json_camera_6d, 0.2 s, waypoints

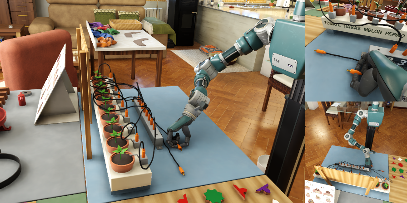R 105 193 1062, 5 99 -9, -98 3 -19, 0, tips 18 35 106, 19 57 107, 7 44 73, -10 41 65, -21 39 59. Base. Camera 1414, 5 -91 -42
{"arm": {"position": [0.105, 0.193, 1.062], "rotation": [0.186, -0.099, -0.978, -0.981, 0.033, -0.190], "gripper": 0.000, "thumb": [0.018, 0.035, 0.106], "index": [0.019, 0.057, 0.107], "middle": [0.007, 0.044, 0.073], "ring": [-0.010, 0.041, 0.065], "little": [-0.021, 0.039, 0.059]}, "base": [0.000, 0.000, 0.000]}

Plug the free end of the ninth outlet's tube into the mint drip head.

{"arm": {"position": [0.105, 0.192, 1.063], "rotation": [0.186, -0.098, -0.978, -0.981, 0.034, -0.190], "gripper": 0.000, "thumb": [0.020, 0.054, 0.095], "index": [0.022, 0.040, 0.096], "middle": [0.007, 0.044, 0.071], "ring": [-0.010, 0.041, 0.063], "little": [-0.021, 0.039, 0.056]}, "base": [0.000, 0.000, 0.000]}
